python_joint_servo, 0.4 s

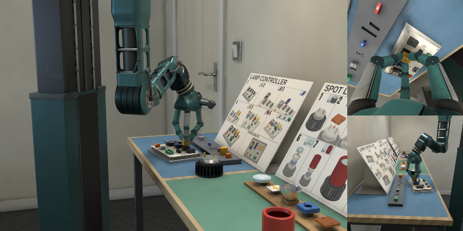R joints -86 -7 119 -25 -83 -139, 143 290 67, -4 -2 -100, -75 -67 4, 14, tips 0 -14 152, 14 8 152, -14 8 152. Torso joints 744. Base. Camera 508 -1041 378, -29 94 -17, 96 29 -1
arm.servo_j([-1.493, -0.123, 2.073, -0.434, -1.451, -2.432])
arm.gripper.move(0.014)
arm.move_thumb(0.000, -0.014, 0.152)
arm.move_index(0.014, 0.008, 0.152)
arm.move_middle(-0.014, 0.008, 0.152)
torso.move(0.744)
base.move(0.000, 0.000, 0.000)

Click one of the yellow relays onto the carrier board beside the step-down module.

arm.servo_j([-1.498, -0.130, 2.043, -0.439, -1.417, -2.413])
arm.gripper.move(0.000)
arm.move_thumb(0.000, 0.004, 0.141)
arm.move_index(-0.011, -0.006, 0.135)
arm.move_middle(0.011, -0.006, 0.134)
